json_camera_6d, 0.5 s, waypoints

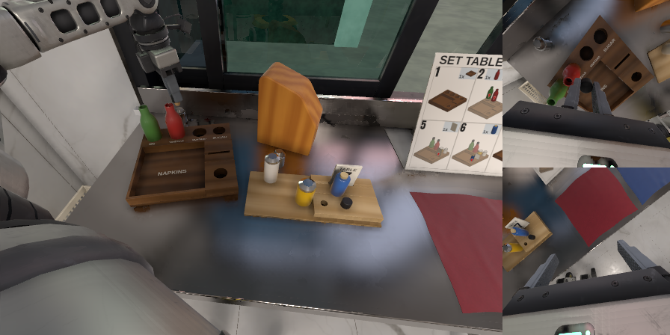R 383 101 201, 23 35 91, 85 39 -37, 110. L -197 -189 572, 8 64 77, 59 59 -55, 22. Base. Head 32 47. Camera 470, 0 -68 -73
{"right": {"position": [0.383, 0.101, 0.201], "rotation": [0.480, -0.854, 0.203, 0.846, 0.388, -0.366], "gripper": 0.110}, "left": {"position": [-0.197, -0.189, 0.572], "rotation": [0.803, -0.497, 0.330, 0.591, 0.588, -0.553], "gripper": 0.022}, "base": [0.000, 0.000, 0.000], "head": [0.565, 0.820]}

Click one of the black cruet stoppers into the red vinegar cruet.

{"right": {"position": [0.383, 0.101, 0.201], "rotation": [0.480, -0.854, 0.203, 0.846, 0.388, -0.366], "gripper": 0.110}, "left": {"position": [-0.231, -0.203, 0.585], "rotation": [0.781, -0.518, 0.348, 0.619, 0.572, -0.538], "gripper": 0.013}, "base": [0.000, 0.000, 0.000], "head": [0.562, 0.818]}
